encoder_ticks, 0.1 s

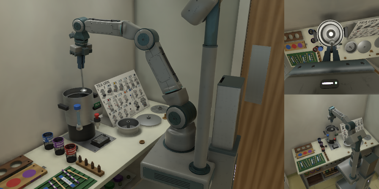R joints 14 25 21 64 -12 83 19, 636 -19 440, 16 -4 -99, -24 -97 0, 7. Torso joints 512. Base. Camera -273 1097 842, 41 -83 -38, -90 -44 -1
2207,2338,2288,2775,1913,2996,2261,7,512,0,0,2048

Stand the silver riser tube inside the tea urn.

2191,2406,2287,2704,1893,2992,2224,4,511,0,0,2048
